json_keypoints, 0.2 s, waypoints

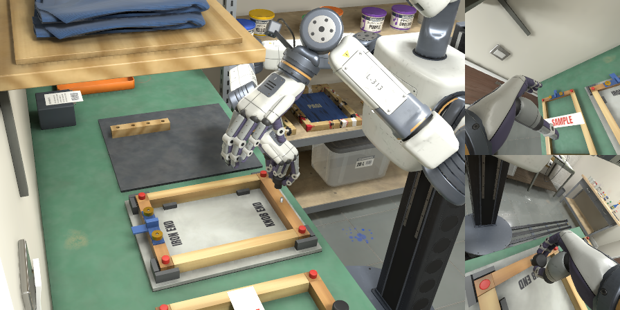R 411 -14 114, 0 -1 -100, -63 78 -1, 25, tips 15 25 124, 24 65 125, 7 65 125, -10 42 56, -22 42 51. L 612 255 411, 0 0 -100, -97 -24 0, 96, tips 15 12 123, 21 -106 124, 4 -106 125, -13 -107 122, -28 -104 102. Base. Camera 946 982 924, -31 -77 -56, -94 35 5
{"right": {"points": [410.4, -13.0, 234.1, 425.1, -31.8, 114.3, 396.7, 3.6, 113.9], "thumb": [15.4, 25.1, 124.2], "index": [23.8, 65.3, 125.2], "middle": [6.5, 65.5, 125.3], "ring": [-10.0, 42.0, 56.3], "little": [-21.7, 41.6, 51.2]}, "left": {"points": [611.4, 255.0, 531.5, 555.2, 241.1, 411.4, 667.9, 268.5, 411.5], "thumb": [15.1, 12.0, 123.1], "index": [21.1, -105.7, 124.2], "middle": [4.0, -106.2, 125.3], "ring": [-12.5, -106.9, 121.5], "little": [-28.1, -104.4, 102.2]}, "base": [0.0, 0.0, 0.000]}

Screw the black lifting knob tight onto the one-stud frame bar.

{"right": {"points": [405.4, 0.2, 224.1, 415.5, -11.3, 104.1, 395.5, 11.5, 104.1], "thumb": [16.4, 38.2, 121.1], "index": [22.7, 59.1, 123.4], "middle": [6.2, 58.9, 122.3], "ring": [-10.5, 41.5, 56.8], "little": [-21.0, 40.8, 51.9]}, "left": {"points": [611.3, 254.9, 531.6, 555.1, 240.9, 411.5, 667.8, 268.4, 411.7]}}
